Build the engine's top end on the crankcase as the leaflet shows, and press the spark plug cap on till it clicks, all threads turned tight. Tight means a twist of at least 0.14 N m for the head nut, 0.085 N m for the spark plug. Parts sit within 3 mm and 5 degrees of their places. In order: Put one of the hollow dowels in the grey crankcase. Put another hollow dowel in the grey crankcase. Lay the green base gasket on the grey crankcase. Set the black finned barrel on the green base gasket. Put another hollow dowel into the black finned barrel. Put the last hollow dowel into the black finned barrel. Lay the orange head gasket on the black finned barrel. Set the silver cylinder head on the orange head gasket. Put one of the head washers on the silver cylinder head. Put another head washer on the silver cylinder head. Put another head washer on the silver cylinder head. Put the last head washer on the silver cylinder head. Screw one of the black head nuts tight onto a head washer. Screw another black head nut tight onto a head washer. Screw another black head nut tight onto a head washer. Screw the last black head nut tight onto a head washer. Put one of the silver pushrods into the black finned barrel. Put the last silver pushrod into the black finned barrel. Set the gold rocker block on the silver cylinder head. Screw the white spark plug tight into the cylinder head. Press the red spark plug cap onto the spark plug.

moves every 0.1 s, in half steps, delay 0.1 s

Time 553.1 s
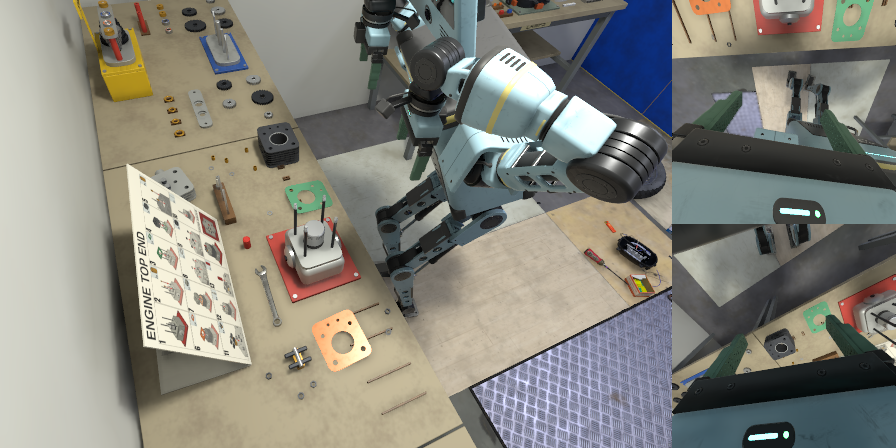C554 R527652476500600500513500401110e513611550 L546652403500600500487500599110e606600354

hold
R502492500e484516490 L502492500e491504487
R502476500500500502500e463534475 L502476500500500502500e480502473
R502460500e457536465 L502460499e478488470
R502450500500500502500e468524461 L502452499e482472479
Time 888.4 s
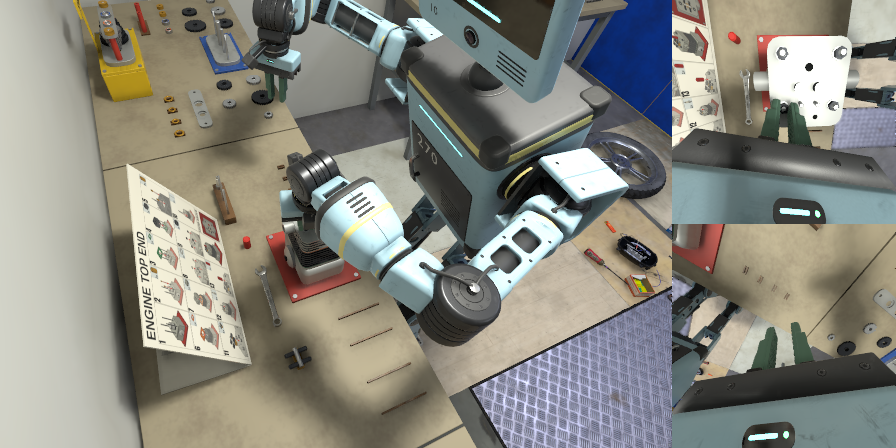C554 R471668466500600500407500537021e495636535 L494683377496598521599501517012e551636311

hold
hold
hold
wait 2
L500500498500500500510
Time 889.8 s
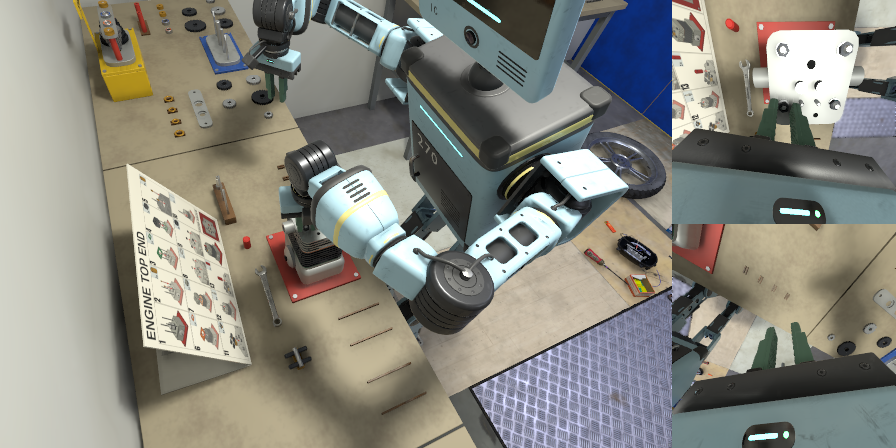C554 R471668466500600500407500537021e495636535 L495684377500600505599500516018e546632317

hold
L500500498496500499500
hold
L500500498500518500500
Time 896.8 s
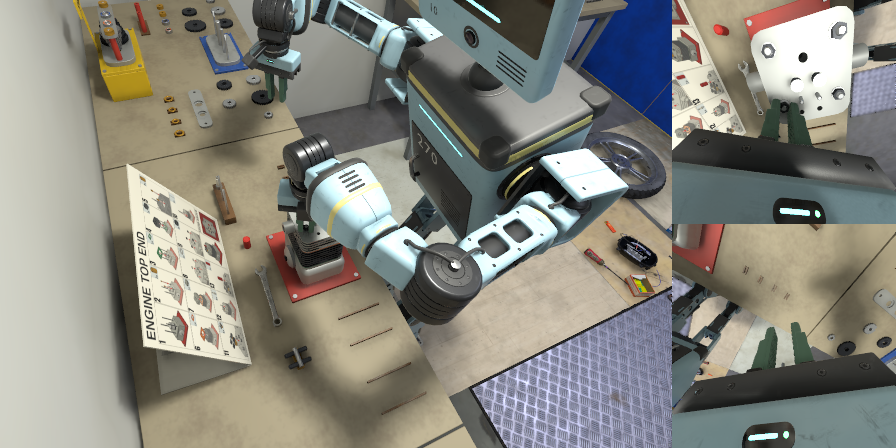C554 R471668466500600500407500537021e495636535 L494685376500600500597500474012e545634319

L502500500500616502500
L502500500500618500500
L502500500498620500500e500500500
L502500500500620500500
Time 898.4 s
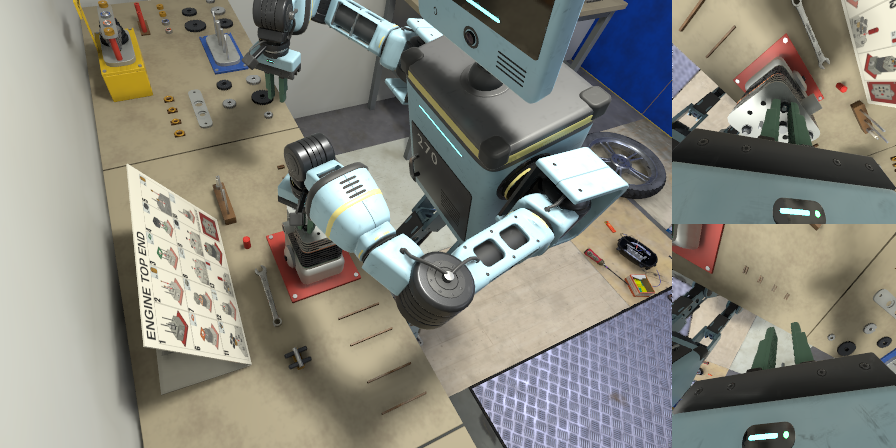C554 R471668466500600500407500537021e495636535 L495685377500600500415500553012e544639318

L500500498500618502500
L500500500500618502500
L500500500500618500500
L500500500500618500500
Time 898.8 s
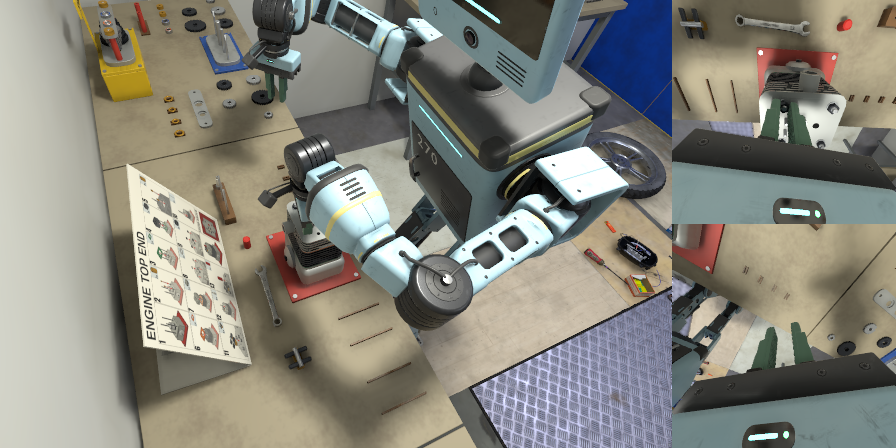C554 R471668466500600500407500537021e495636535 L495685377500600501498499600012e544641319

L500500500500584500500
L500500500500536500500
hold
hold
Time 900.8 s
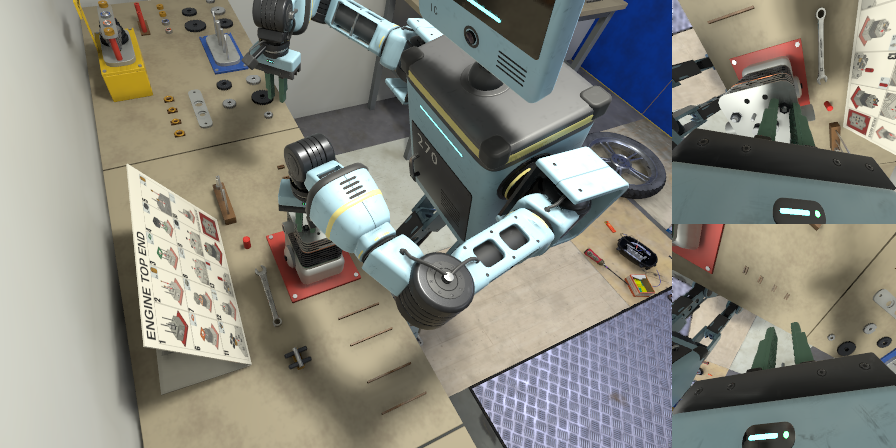C554 R471668466500600500407500537021e495636535 L495685377500600500401500484017e544639318

L500498500500380500500
L500500500500380500500
L500500500500380500500
L500500500500382500500
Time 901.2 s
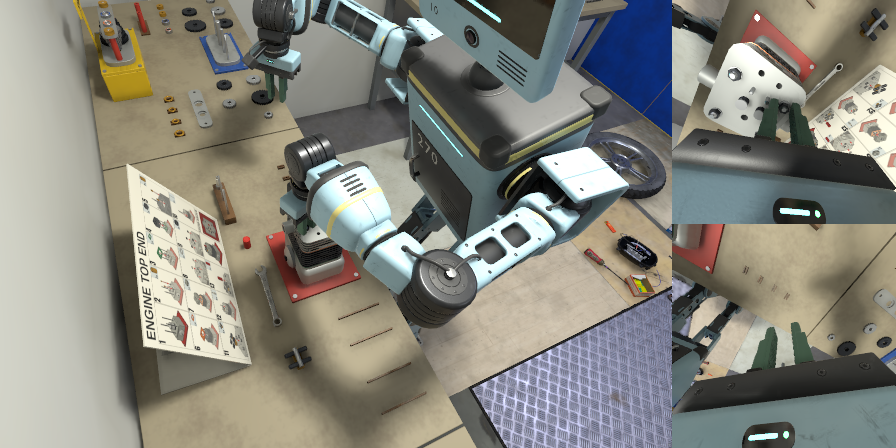C554 R471668466500600500407500537021e495636535 L495685377500600500450500413017e544637318

L500500500500380500500
L500500500500380500500
L500500500500380500500e500488502
L500500500500380500500
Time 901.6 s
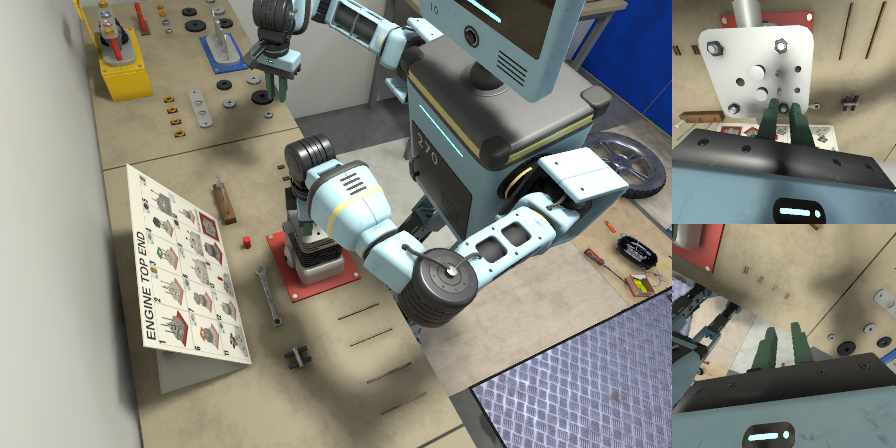C554 R471668466500600500407500537021e495636535 L495685377500600499536499407017e544636319

L500500500500380498500
L500500500500380498500
L500500500500382500500
L500500500500384500500
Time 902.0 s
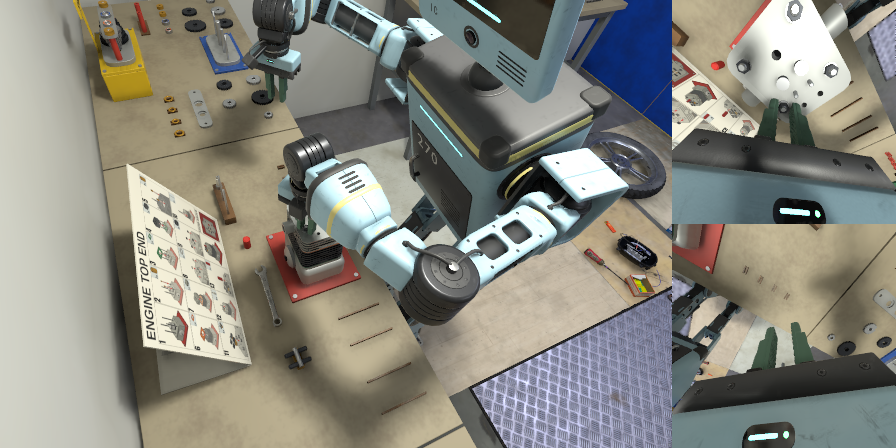C554 R471668466500600500407500537021e495636535 L495685377500600500595500469017e545635319

L500500500500396500483e502486500
L500500500500440500500
L502498500500480500500
hold
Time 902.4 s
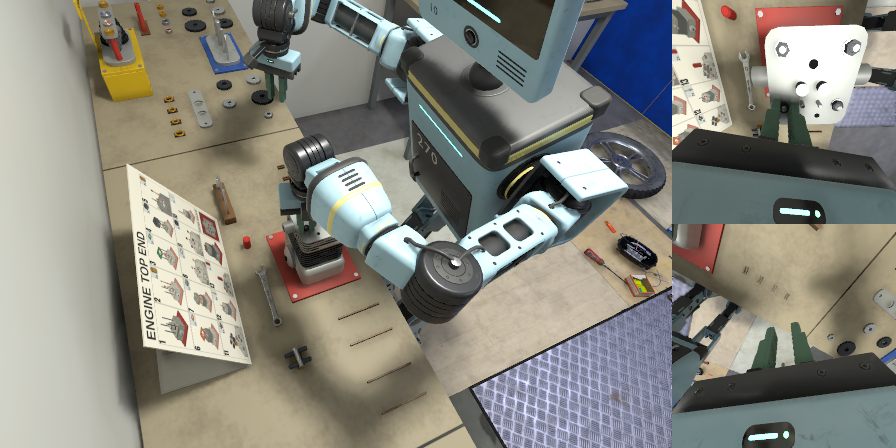C554 R471668466500600500407500537021e495636535 L494685377500600500599500517012e545633319

L502498500500512500500
L502498500500548500500
L502500500500584500500
L502500500500608500500
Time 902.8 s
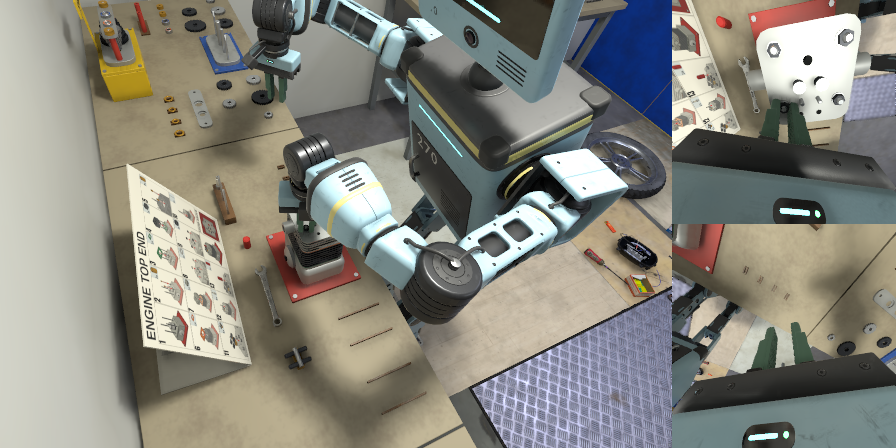C554 R471668466500600500407500537021e495636535 L494685377500600500599500485012e545634319

L502500500500618500500
L502500500500620500500
L502500500500622500500
L502500500500620500500
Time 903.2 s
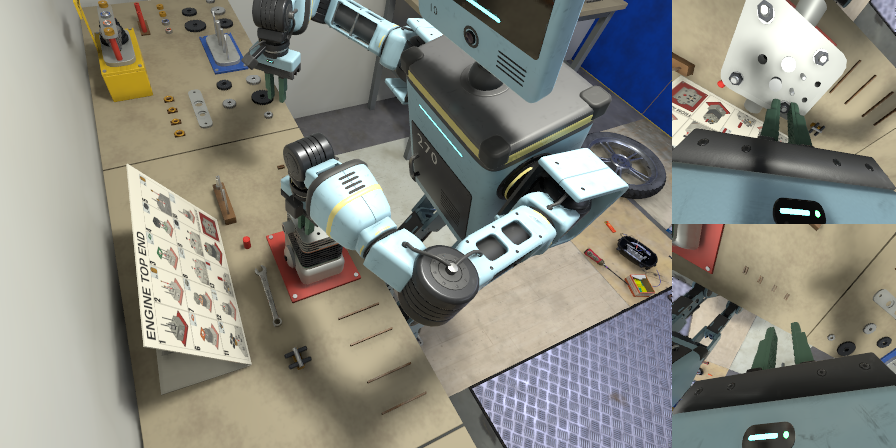C554 R471668466500600500407500537021e495636535 L494685377500600499552500415012e544636319

L502500500500620500500
L502500500500622500500
L502500500500622500500
L502500500500620500500e500500500
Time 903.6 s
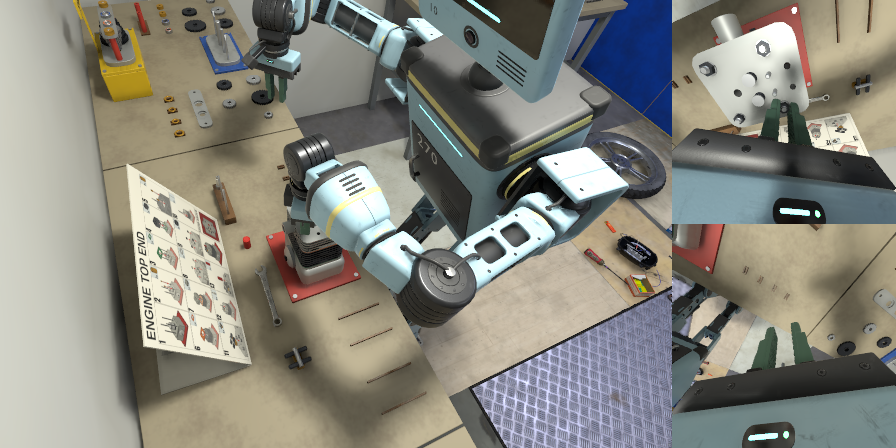C554 R471668466500600500407500537021e495636535 L494685377500600500477500403012e544637319

L502500500500620500500
L502500500500620500500
L502500500500622500500
L502500500500620500500
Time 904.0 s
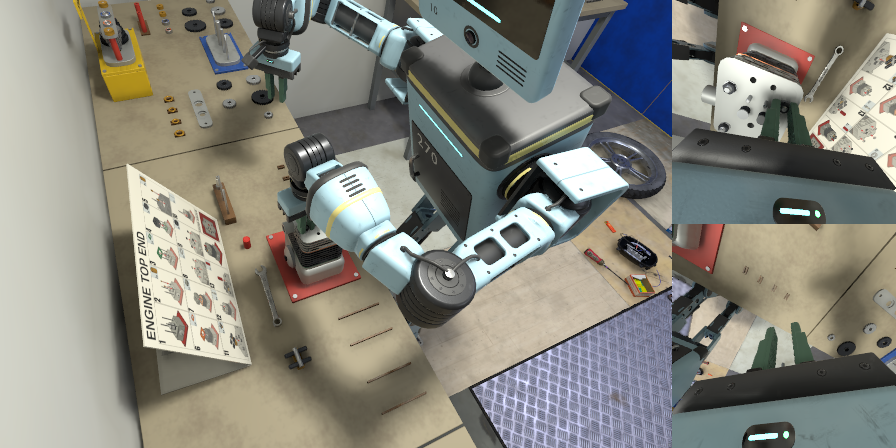C554 R471668466500600500407500537021e495636535 L494685377500600500406500467012e544639319

L502500500500620500500
L500500500500620500500
L500500500500620500500
L500500500502620500500
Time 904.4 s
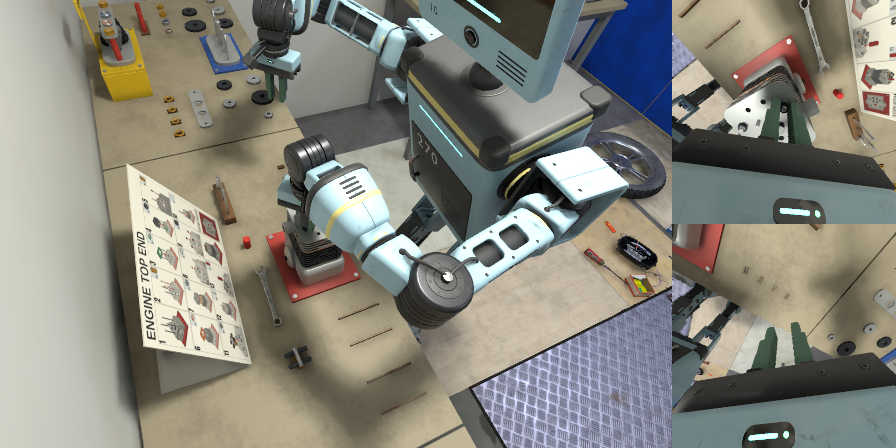C554 R471668466500600500407500537021e495636535 L494685377500600500415500553012e544640319

L500500500502620500500
L500500500500618500500
L500500500500618502500
L500500500500618502500e500496500
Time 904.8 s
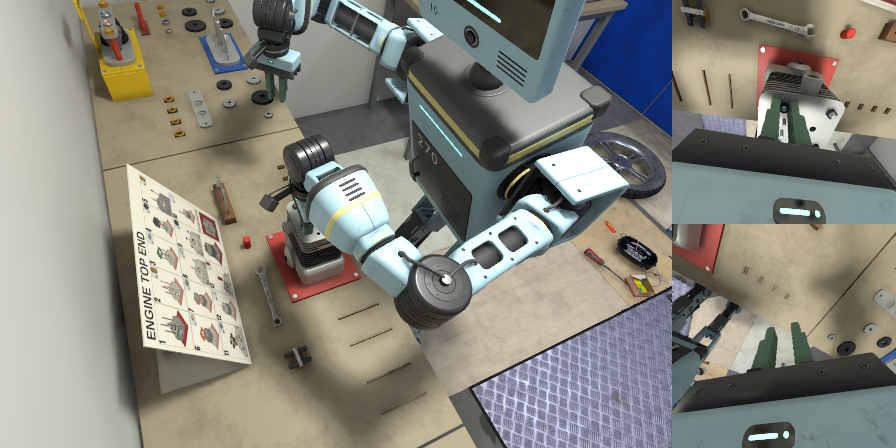C554 R471668466500600500407500537021e495636535 L494685377500600500487500599012e544642319

L500500500500604500500
L500500500500560500500
L500500500500520500500
hold
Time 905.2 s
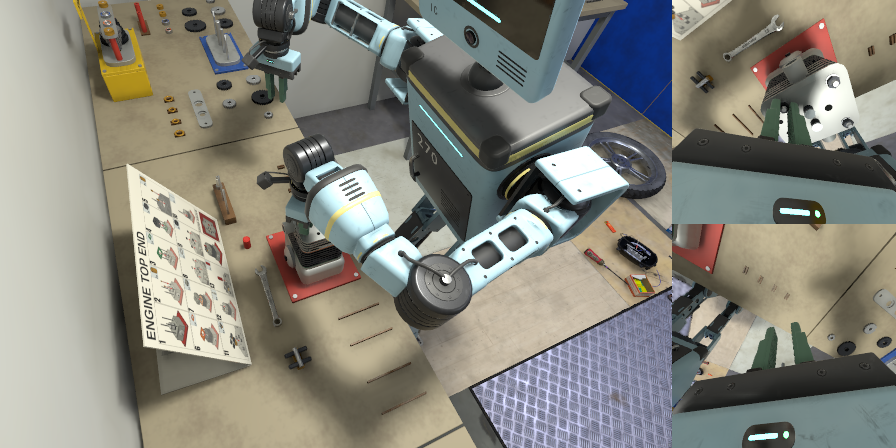C554 R471668466500600500407500537021e495636535 L494685377500600500535500594012e544641319

hold
L500500500500500500510
L500500500500500500505
hold
hold
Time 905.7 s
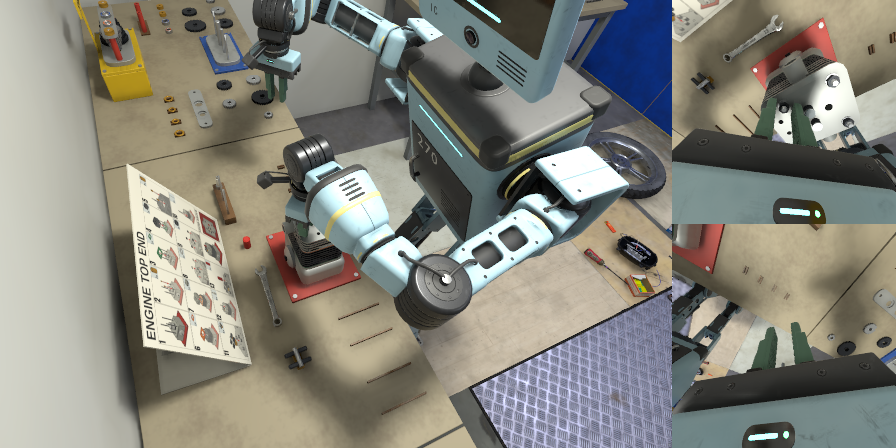C554 R471668466500600500407500537021e495636535 L494685377500600500535500594017e544641319

L500500500500488500500
L500500500500452500500
L500500500500418500500
L500500500500394500500
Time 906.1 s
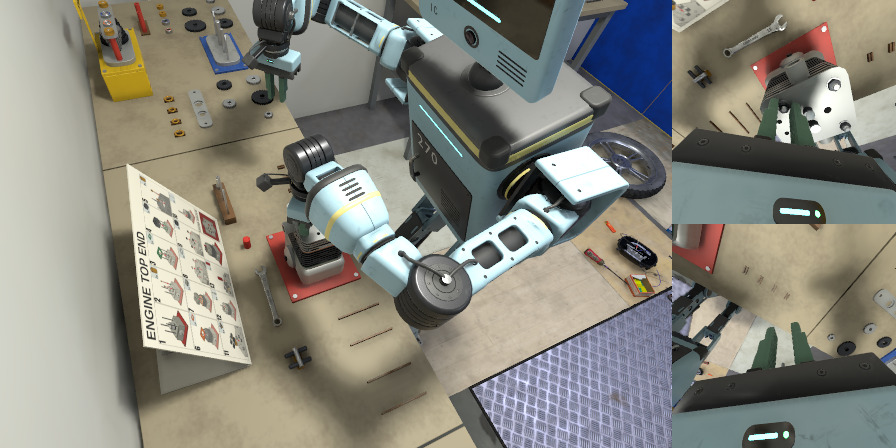C554 R471668466500600500407500537021e495636535 L494685377500600500512500599017e544641319

L500500500500384500500
L500500500500380500500
L500500500500380498500
L500500500500380498500e502490499
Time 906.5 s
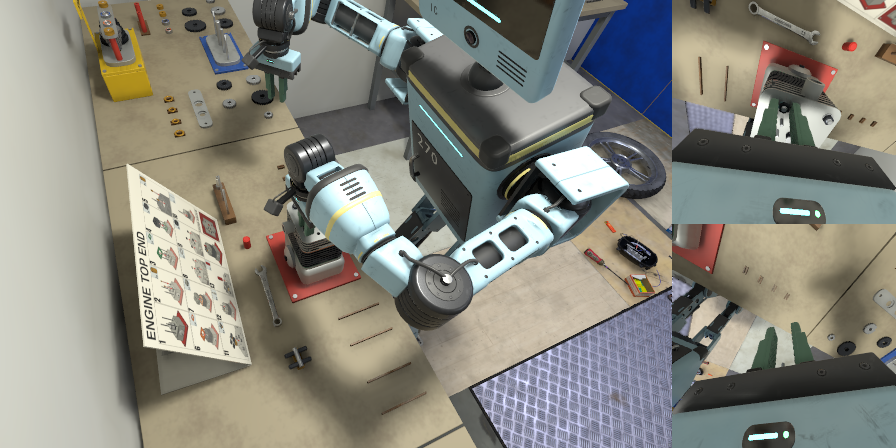C554 R471668466500600500407500537021e495636535 L494685377500600500433500574017e544641319

L500500500500382500500
L500498500500382500500
L500500500500380500500
L500500500500380500500
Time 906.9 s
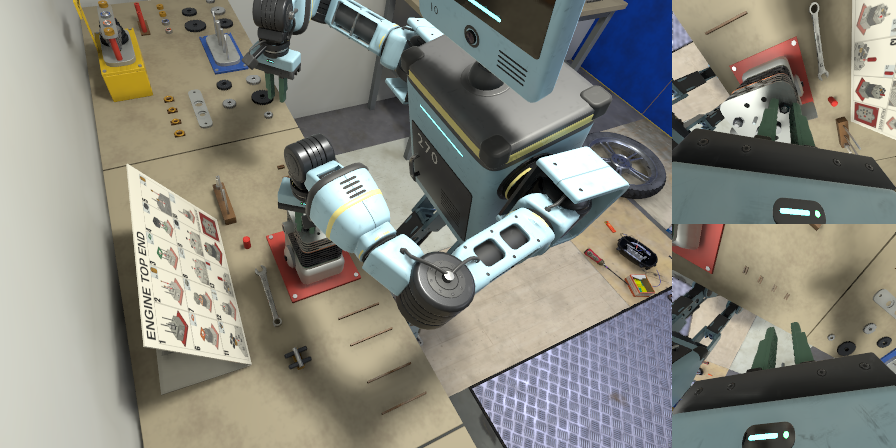C554 R471668466500600500407500537021e495636535 L494685377500600500400500495017e544639319

L500500500500382500500
L500500500500380500500
L500500500500380500500e502488499
L500500500500380500500
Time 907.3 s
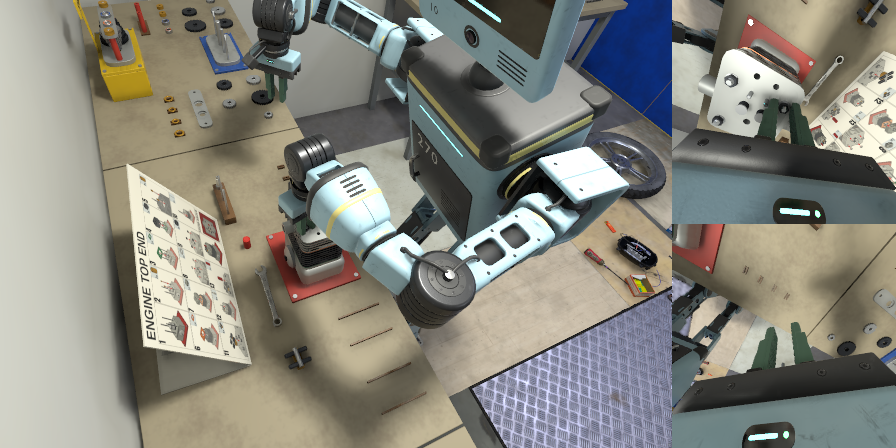C554 R471668466500600500407500537021e495636535 L494685377500600500441499420017e544638319

L500500500500380500500
L500500500500380500500
L500500500500380500500
L500500500500380500500
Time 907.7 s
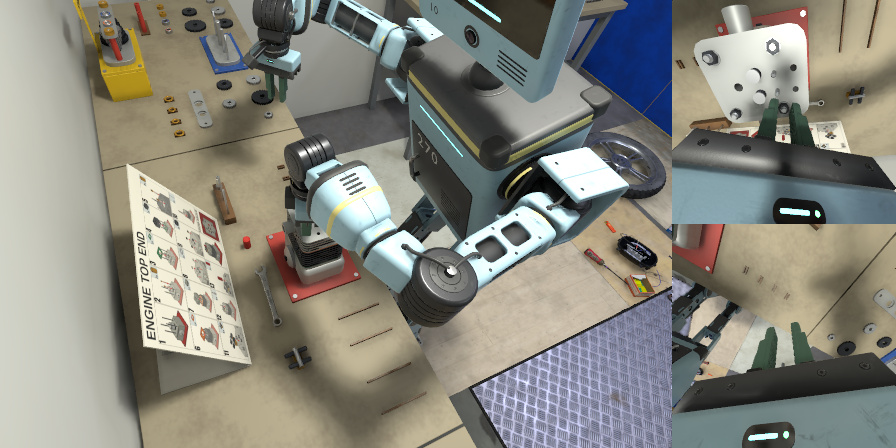C554 R471668466500600500407500537021e495636535 L494685377500600499525499403017e544636319

L500500500500380500500
L500500500500380500500e502488500
L502500500502382500500
L500498500500382500500
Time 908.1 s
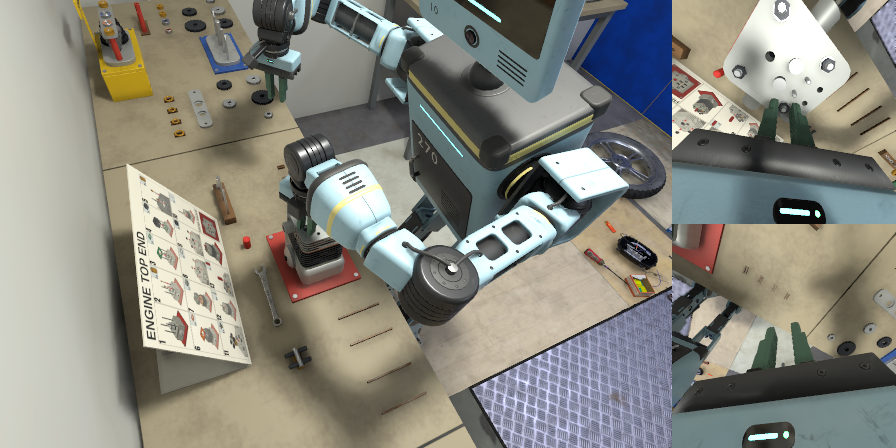C554 R471668466500600500407500537021e495636535 L495685377500600499591500459017e545634319

L500500500500396498483
L500500500500440498500
L500500500500480500500
L502500500500498500500
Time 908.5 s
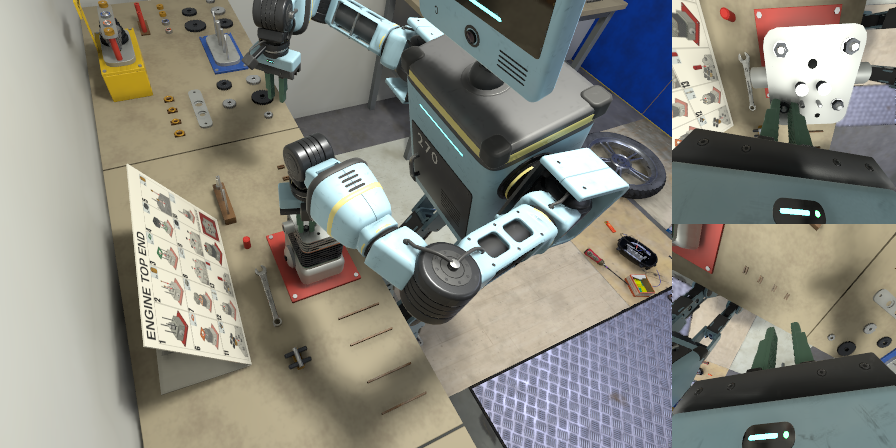C554 R471668466500600500407500537021e495636535 L494685377501600500599499517013e545634319

L502500500500512500500
L502500500500548500500
L502500500500584500500
L502500500500606500500
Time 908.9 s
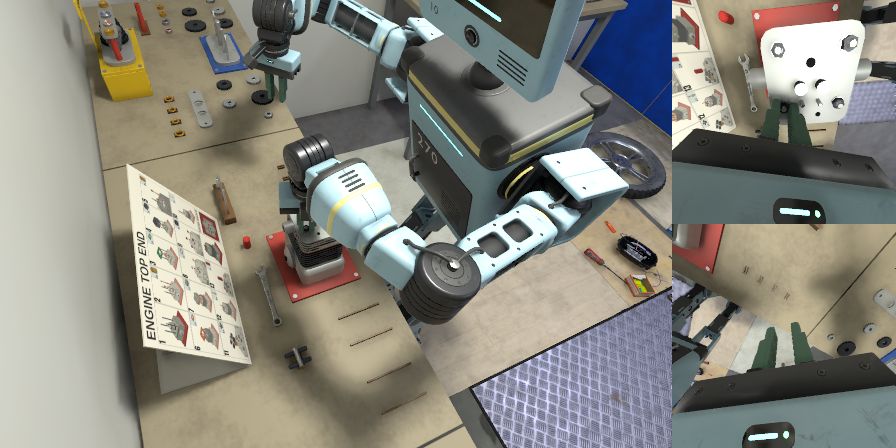C554 R471668466500600500407500537021e495636535 L494685377500600500600500494012e545635319

L502500500500616500500
L502500500500622500500
L502500500500622500500e500502498
L502500500500620500500
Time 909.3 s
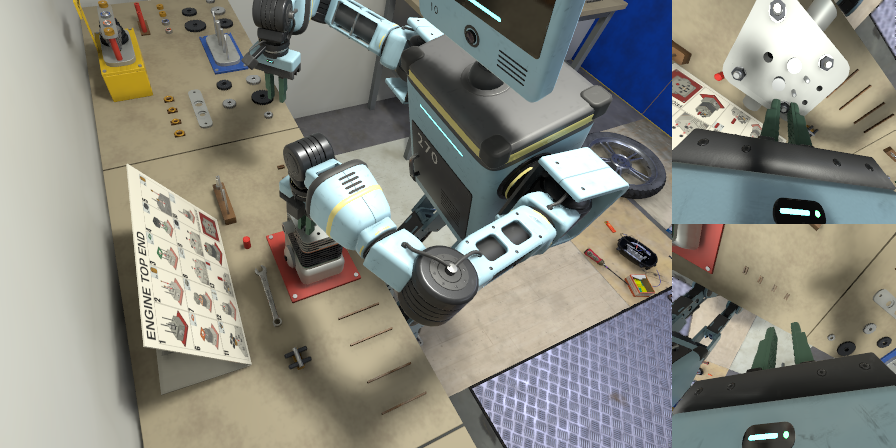C554 R471668466500600500407500537021e495636535 L494685377500600499569499428012e544636319

L502500500500620500500
L502500500500620500500
L502500500500622500500
L502500500500620500500
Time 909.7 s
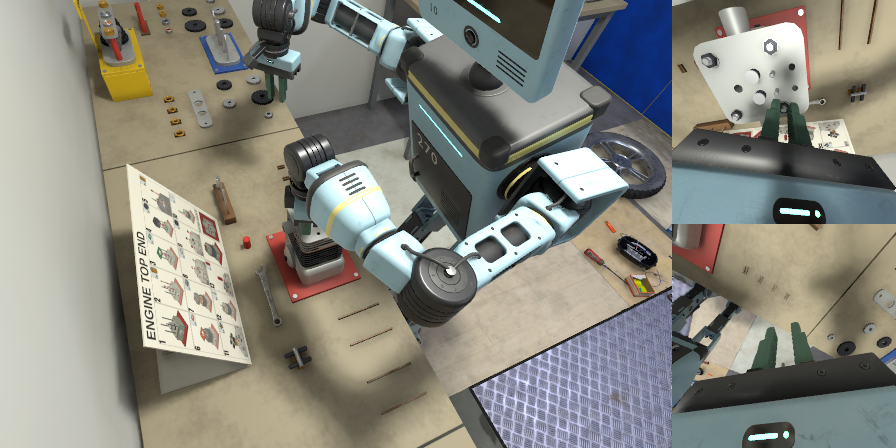C554 R471668466500600500407500537021e495636535 L494685377500600499477499403012e544638319

L502500500500620500500
L502500500500620500500
L502500500500620500500
L502500500500620500500
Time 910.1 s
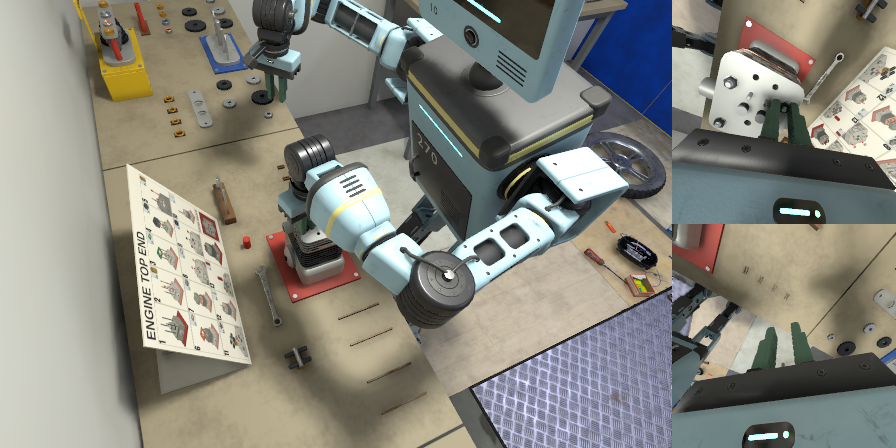C554 R471668466500600500407500537021e495636535 L494685377500600500410499457012e544639319

L502500500500620500500e500500498
L502500500500620500500
L502500500500620500500
L502500500500620500500
